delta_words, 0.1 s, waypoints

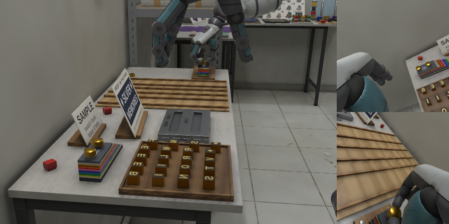R 146 351 1588, -1 100 0, -87 -1 -50, 8, tips 23 36 133, 27 76 135, 9 54 89. L 62 124 645, 0 100 0, 100 0 5, 119, tips 22 14 152, 30 -130 154, 6 -130 154. Base. Camera 415, 0 34 94, 100 0 0

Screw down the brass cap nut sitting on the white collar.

R right 2 up 1 near 1 cw 26 close 8t501508497i501493497m500500494 L left 1 cw 1 B500500500
